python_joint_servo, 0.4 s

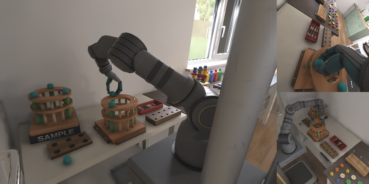R joints -48 55 -66 72 26 89 107, 521 35 171, 11 18 -98, -47 -85 -21, 21, tips 12 22 104, 20 55 105, 5 55 105. Torso joints 537. Base. Camera -122 392 442, 73 -60 -34, -62 -78 3
arm.servo_j([-0.839, 0.960, -1.159, 1.259, 0.446, 1.551, 1.875])
arm.gripper.move(0.021)
arm.move_thumb(0.012, 0.022, 0.104)
arm.move_index(0.020, 0.055, 0.105)
arm.move_middle(0.005, 0.055, 0.105)
torso.move(0.537)
base.move(0.000, 0.000, 0.000)

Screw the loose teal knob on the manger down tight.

arm.servo_j([-0.623, 1.071, -1.133, 0.995, 0.696, 1.897, 2.589])
arm.gripper.move(0.006)
arm.move_thumb(0.015, 0.035, 0.101)
arm.move_index(0.019, 0.048, 0.103)
arm.move_middle(0.005, 0.049, 0.103)
